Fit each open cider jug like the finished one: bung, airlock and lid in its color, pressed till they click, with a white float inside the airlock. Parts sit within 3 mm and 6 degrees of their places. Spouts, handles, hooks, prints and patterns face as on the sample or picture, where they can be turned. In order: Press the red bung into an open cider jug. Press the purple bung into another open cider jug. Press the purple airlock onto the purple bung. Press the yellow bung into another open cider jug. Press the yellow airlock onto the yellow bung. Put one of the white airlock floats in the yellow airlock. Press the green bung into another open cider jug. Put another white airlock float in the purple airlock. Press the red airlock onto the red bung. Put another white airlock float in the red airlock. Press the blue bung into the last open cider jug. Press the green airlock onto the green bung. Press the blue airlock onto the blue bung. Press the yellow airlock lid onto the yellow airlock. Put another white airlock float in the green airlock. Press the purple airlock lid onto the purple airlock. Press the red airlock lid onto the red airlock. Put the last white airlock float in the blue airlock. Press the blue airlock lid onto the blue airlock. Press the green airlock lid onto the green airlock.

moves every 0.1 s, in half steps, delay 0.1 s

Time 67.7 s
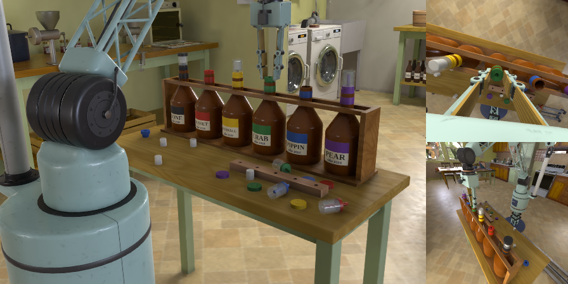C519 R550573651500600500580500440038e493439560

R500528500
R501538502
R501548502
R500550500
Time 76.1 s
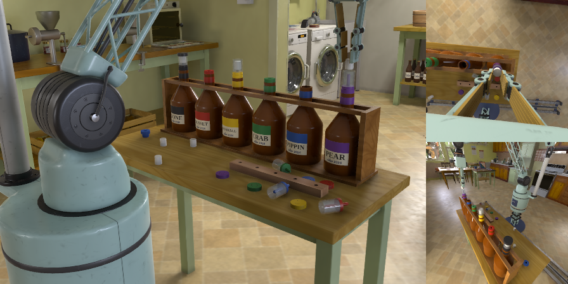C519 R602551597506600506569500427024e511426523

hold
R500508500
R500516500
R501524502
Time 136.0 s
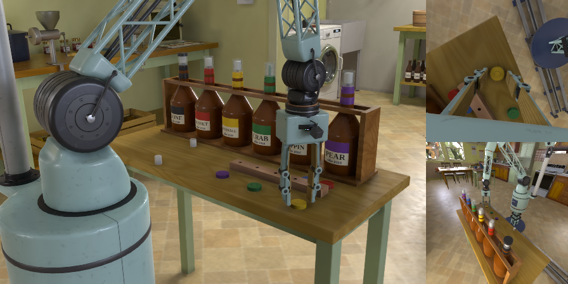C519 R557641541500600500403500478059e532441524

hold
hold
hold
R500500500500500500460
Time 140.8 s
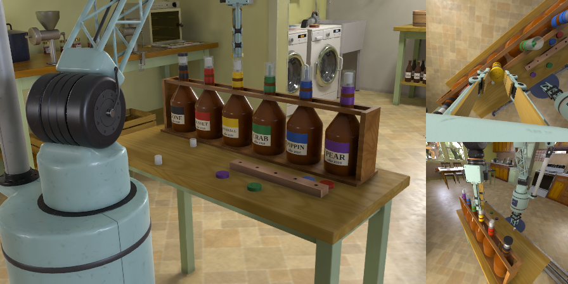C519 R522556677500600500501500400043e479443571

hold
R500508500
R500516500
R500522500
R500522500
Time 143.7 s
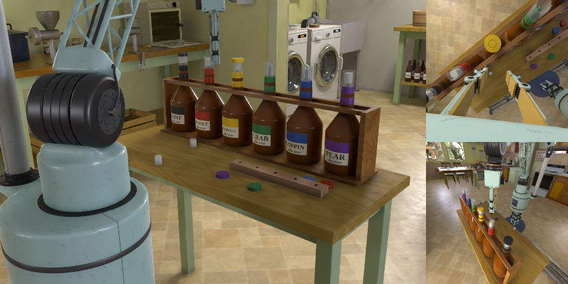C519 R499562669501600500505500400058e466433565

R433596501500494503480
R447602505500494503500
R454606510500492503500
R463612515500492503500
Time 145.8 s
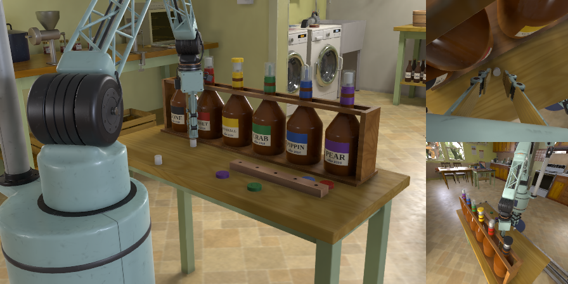C519 R477633678500600500519500402038e461466595

R501530502
R500522500
hold
hold
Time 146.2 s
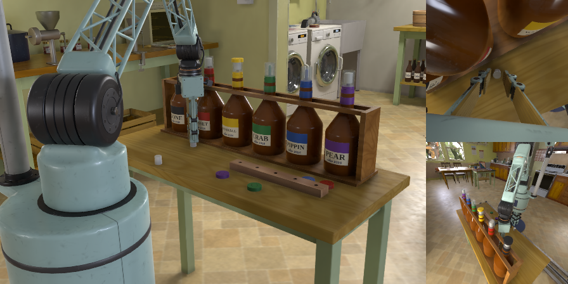C519 R477638678500600500519500402038e461469597

hold
R500500500500500500484
hold
hold
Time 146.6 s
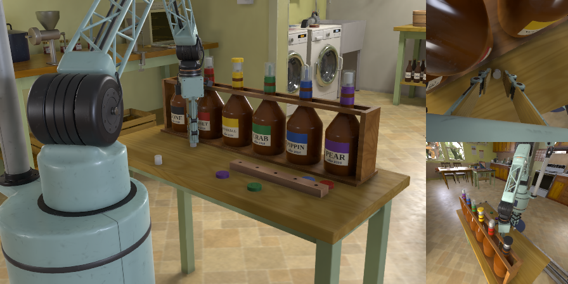C519 R477638678500600500519500402038e461469597

hold
hold
hold
R499492498
R501480494
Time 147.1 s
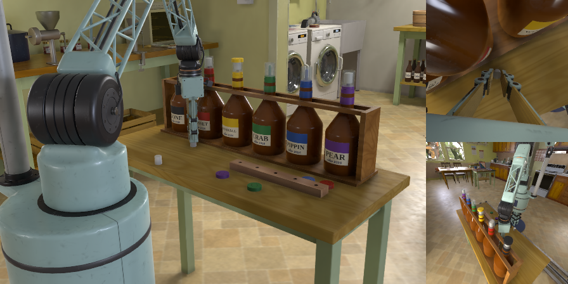C519 R477638678500600500519500402024e461469597

R503456487
R508430475500498500500
R513408466500496500500
R521396459
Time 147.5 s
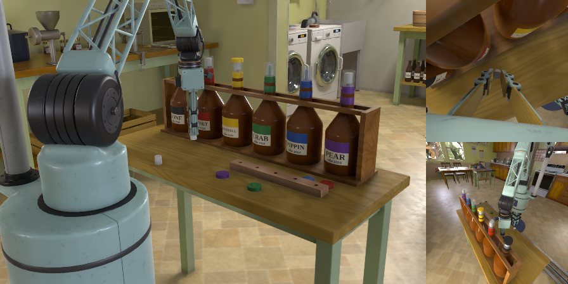C519 R478627675500600501519501402024e461462593

R526396460498496501500
R534394459496494501500
R539394460496494501500
R545398463497496500500
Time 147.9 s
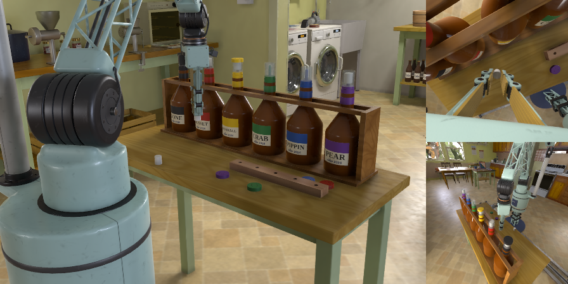C519 R484605666500600501523501403024e462446579

R552400465497496500500
R556402467497494500500
R561404470496494501500
R568406472496496501500
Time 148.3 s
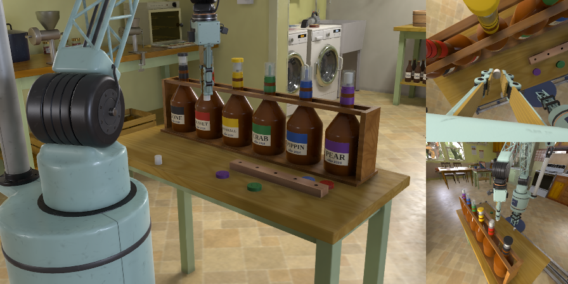C519 R493587660500600502526502403024e465434566

R575410474497496500500
R579416476497494500500
R585420477496494498500
R590426483496496498500
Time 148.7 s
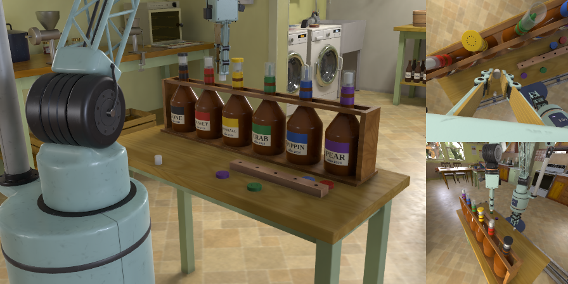C519 R510566654499600501530501405024e471428556

R595430486499496498500
R602438488499496498500
R605452491499496498500
R604466497499496498500
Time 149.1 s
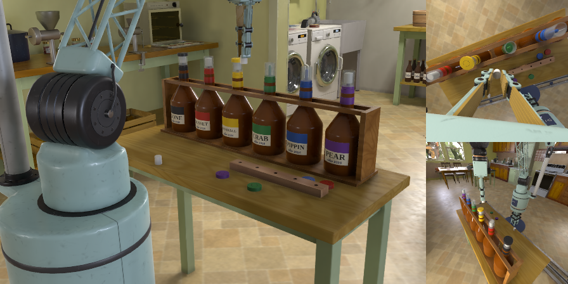C519 R529552651499600501533501406024e478427551

R594482500499496498500
R579502502
R555518504499498496500
R529522504
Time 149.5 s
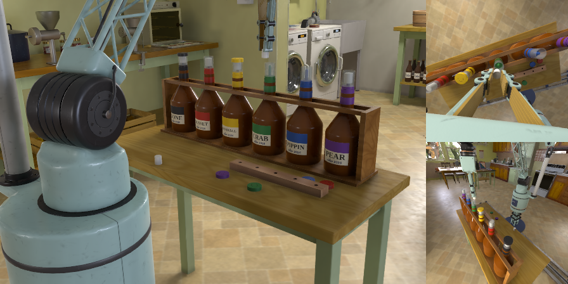C519 R547549651498600500535500406024e488432553

R510518502
hold
R500502500
hold
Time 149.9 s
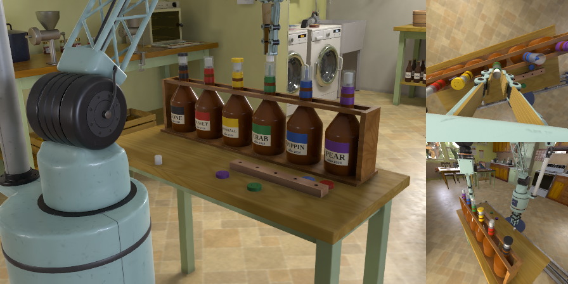C519 R550552651500600500536500407024e490434554

hold
hold
R500508500
R500516500
R500524500
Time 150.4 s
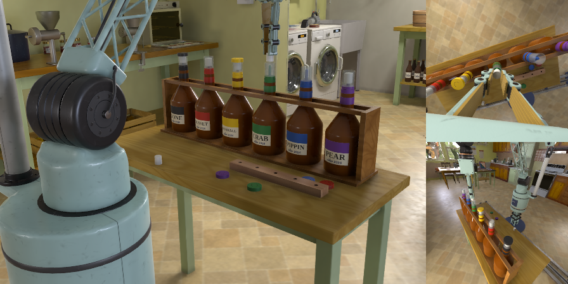C519 R549552651500600500536500407024e490434554

R500524500
R500522500
R500518500
R500510500
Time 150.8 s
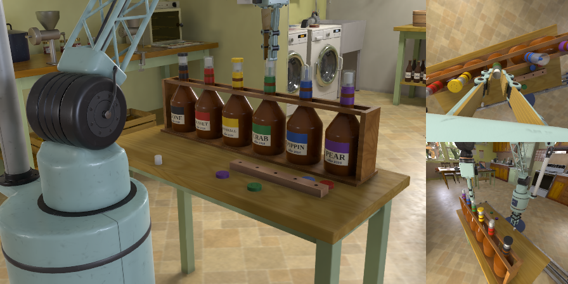C519 R549557651500600500536500407024e491435555

R500504500501500502503
hold
R500500500500500500507
hold
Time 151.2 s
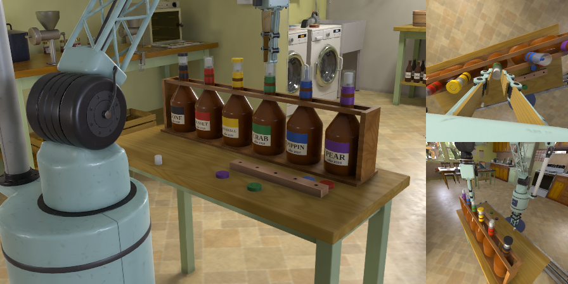C519 R549558651500600500536500407027e491435555

hold
hold
hold
hold
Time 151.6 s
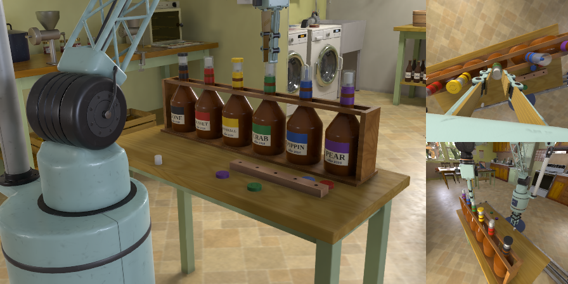C519 R549558651500600500536500407032e491435556

R496490495
R489484486
R469488463
R454506445500498500500
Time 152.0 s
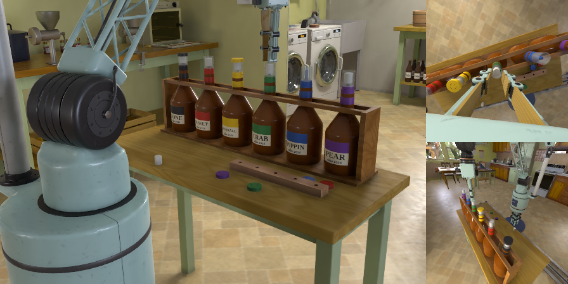C519 R548557650500600500536500407032e490434554

R443532431500496500500
R441552429500494500500
R444568432498494501500
R448574437497494503500
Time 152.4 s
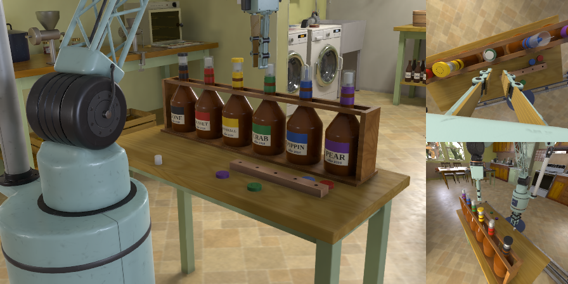C519 R538562637501600501538501407032e483425545

R452582441497496503500
R454586445498496501527
R454586447498494501500
R455588449498494501500
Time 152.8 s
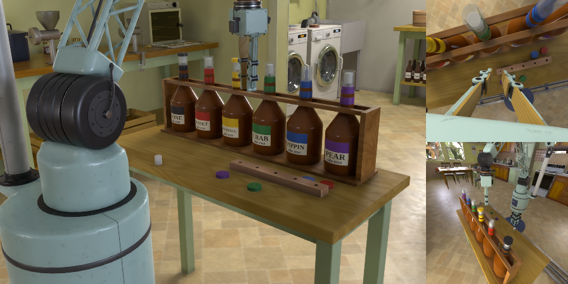C519 R527579624501600501541500409032e480422543

R458590452498494501500
R459592454498494501500
R460592455498494501500
R461594457498494501500
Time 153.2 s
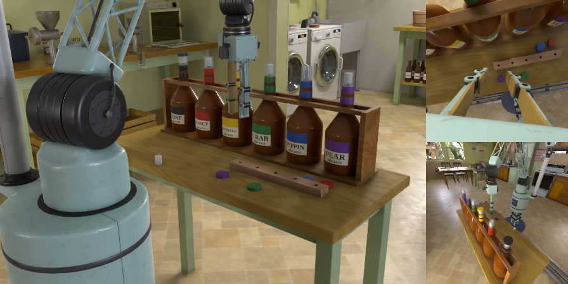C519 R518598614501600501545500411059e481424546

R464596457498494501500
R466596458
R467592463500496500500
R470584467500496500500
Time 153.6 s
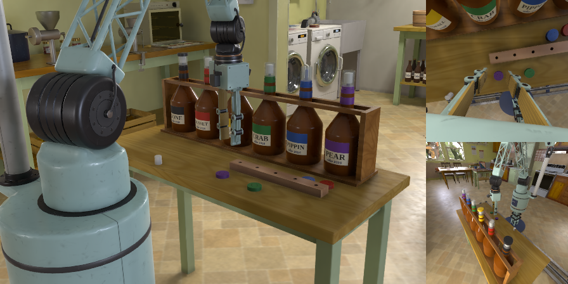C519 R511618605500600500549500413059e483431554

R477572475500496500500
R483556480
R490538488
R495524494
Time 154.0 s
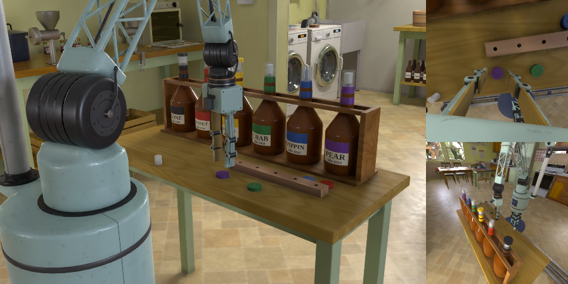C519 R506634600501600500551500414059e486439563

R497510497
hold
hold
hold
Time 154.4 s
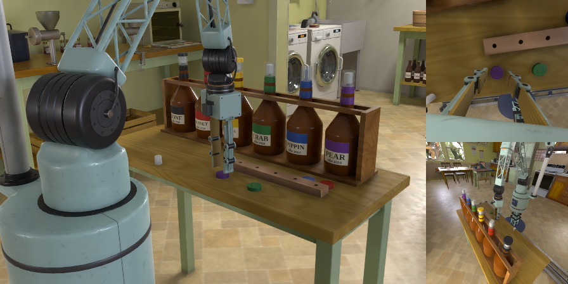C519 R505637599500600500551500414059e487441565

hold
R500516500
R498530501
R500532503
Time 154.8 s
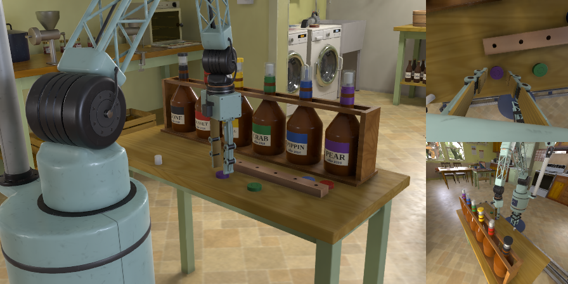C519 R505639599500600500551500414059e487441565

R500522500500498500500
hold
R500504500
hold
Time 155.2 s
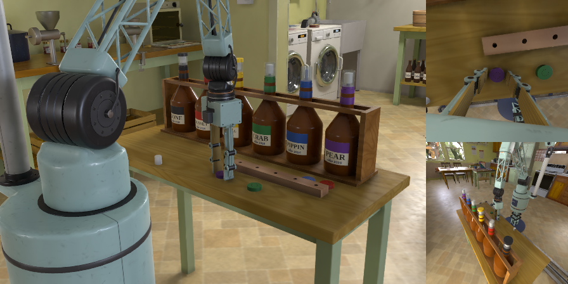C519 R505643599500600500552500414059e489445569

R500500500500500500460
R500500500500500500460
R500500500500500500460
R500500500500500500460
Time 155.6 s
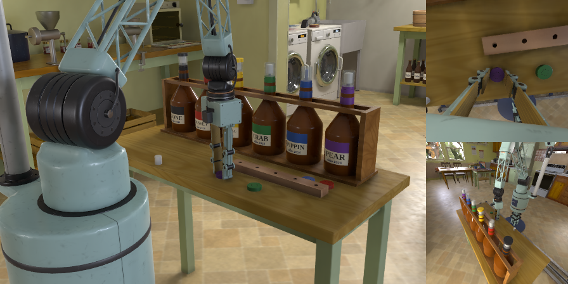C519 R505643599500600500551500414044e489445568

R500500500500500500490
R500500500500500500490
R500498500500500500490
R504488499
R510472500
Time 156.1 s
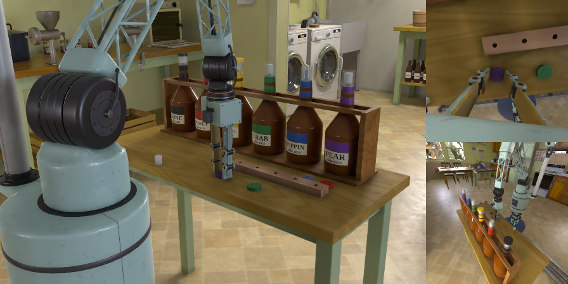C519 R505643599500600500551500414043e489445568

R526448500
R540428501
R554412499
R561408499498498501500
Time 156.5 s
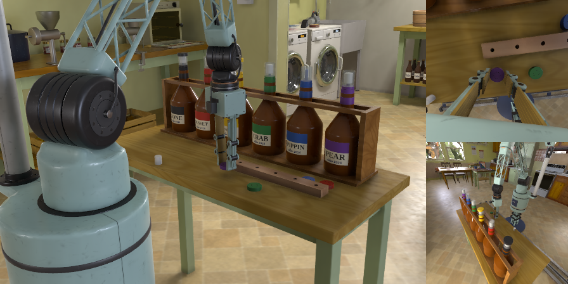C519 R510633599500600500552500414043e489438561

R567406499
R571408501
R575410500499498498500
R575414500
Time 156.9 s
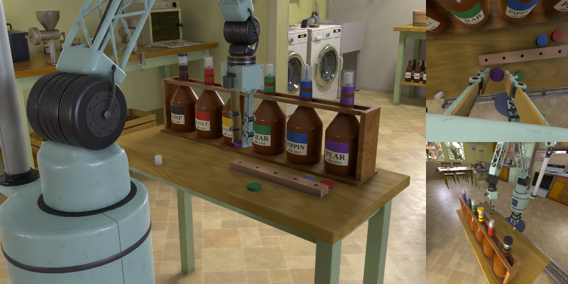C519 R523613599499600500552501415043e490428547

R578416500
R580416499499498498500
R582418499
R584420498499498498500
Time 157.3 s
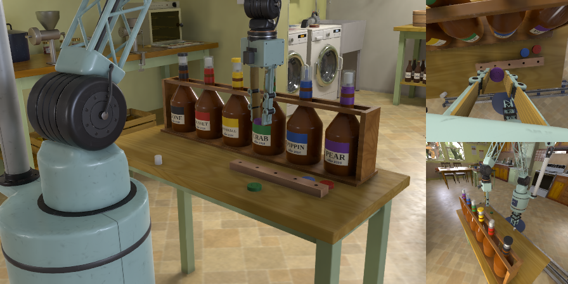C519 R539596599499600501554501416043e491423536

R587424501
R588424503
R589426501499498498500
R591430500
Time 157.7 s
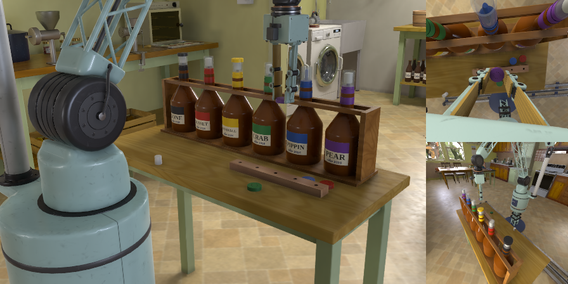C519 R556579599499600500555501416043e495421530

R595432499500498497500
R595436499500498497500
R598440499
R599444501
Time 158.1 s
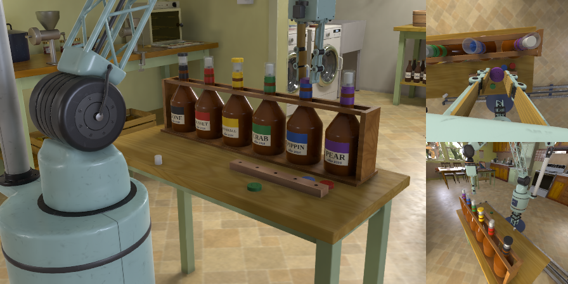C519 R573566599499600500556501417043e501422527

R599454501499498498500
R597464501
R581486500
R565502500
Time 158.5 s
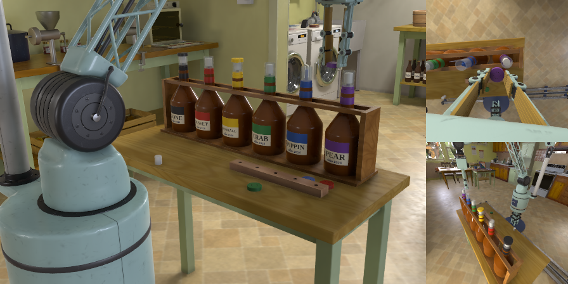C519 R595553599498600500557501418043e511428527

R540514501
R518518500
hold
R500506500
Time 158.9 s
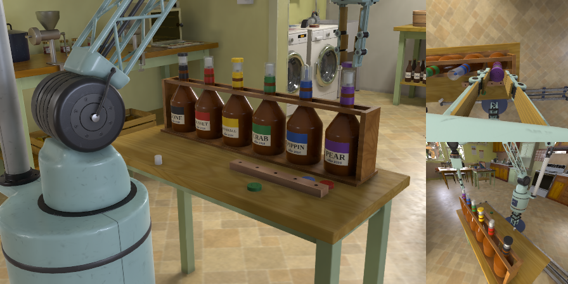C519 R604555599498600500557501418043e518433529

hold
hold
hold
hold
R500508500
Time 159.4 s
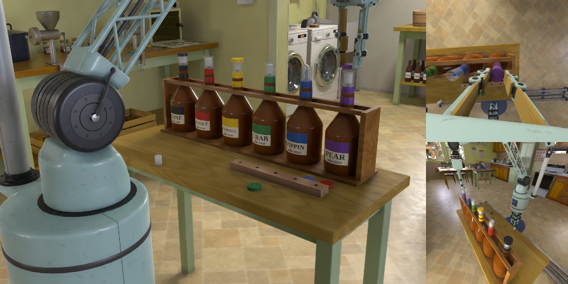C519 R604556599500600500557500418043e517433529

R500516500
R501522502
R500522500
R500524500
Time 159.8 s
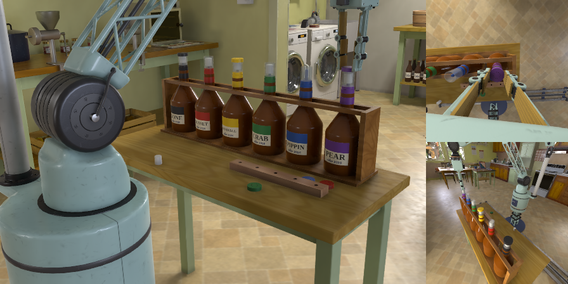C519 R604558599499600500557500418043e518433529

R500526500500500497500
R501536502
R501546502
R501548502
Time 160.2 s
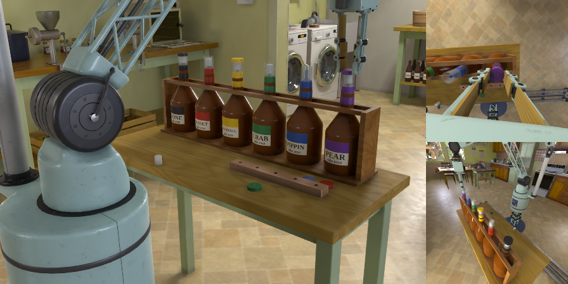C519 R604560599501600500557500418043e518433530

hold
hold
R501524502
R501506502500500503515
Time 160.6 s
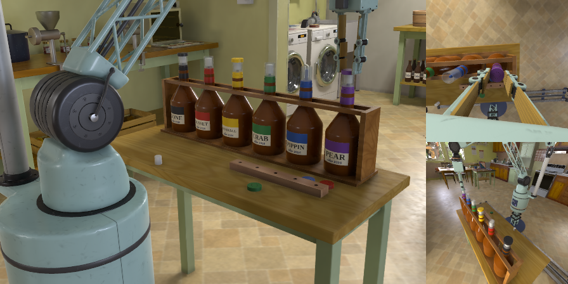C519 R604560599501600500557500418043e518434530

R498502501
hold
hold
R500494500
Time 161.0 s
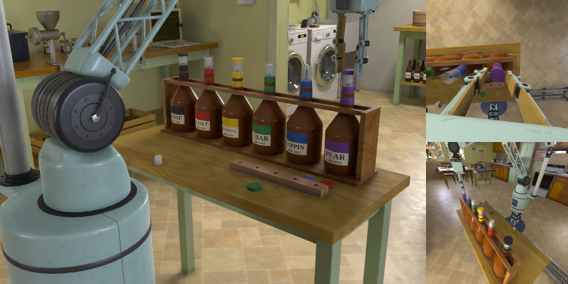C519 R604560599499600500557500418059e518434530

R499486496
R493478488
R476474468502502499500
R460484445500504500500
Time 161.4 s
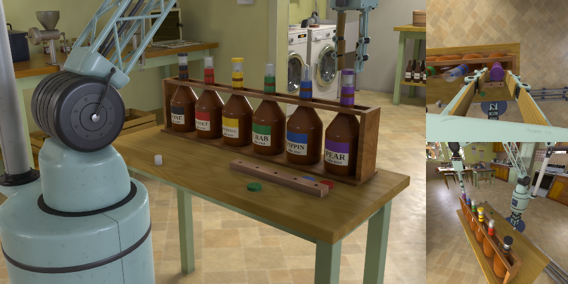C519 R603558598500600500557500418058e517432529

R449514433500508500500
R455554436500512500500
R461588447498512501500
R469596456498512501500
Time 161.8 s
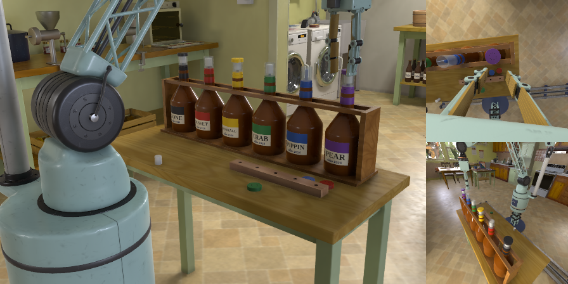C519 R594561586501600501552500415058e510424521

R475602466497512503500
R479606471498512501496
R484608477498514501500
R485608482500514500500
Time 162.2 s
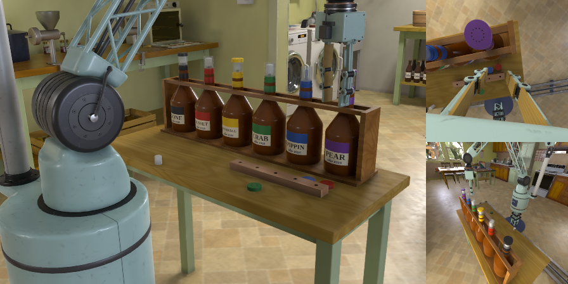C519 R589579579500600500546500411058e513426521

R489608486500512500500
R489610486500512500500
R494610489500512500500
R495610491499512498500
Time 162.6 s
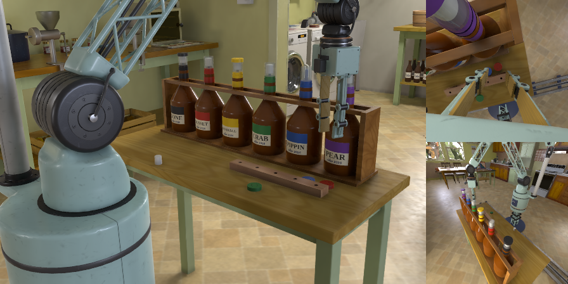C519 R586605575499600500536500407054e521434526

R496602493500512497500
R496596495502510499500
R497580497502508499500
R499562498
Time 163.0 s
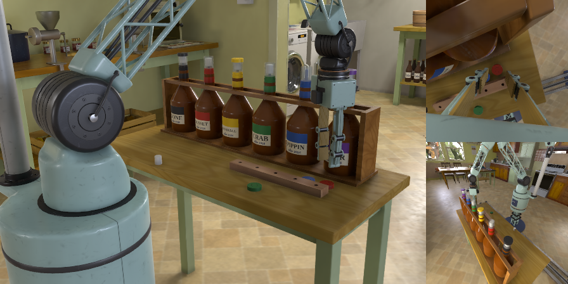C519 R585627573499600500528500404054e531446533

R500540500
R500524500502502499500
hold
R500502500
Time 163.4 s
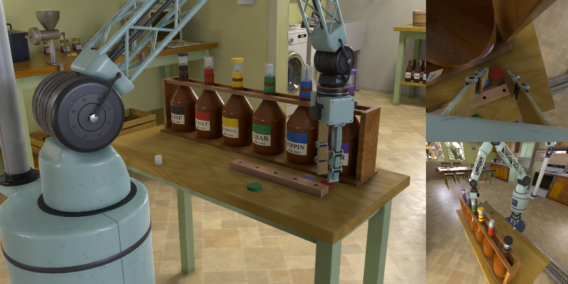C519 R585636573500600500526500404055e535452536

hold
hold
hold
R500502500
R500506500
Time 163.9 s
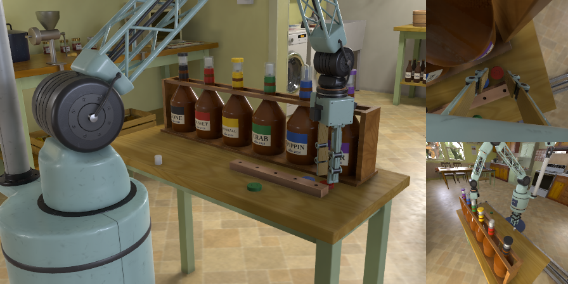C519 R585637573500600500526500403054e535452536

R500514500
R500522500
R500526500
R500524500
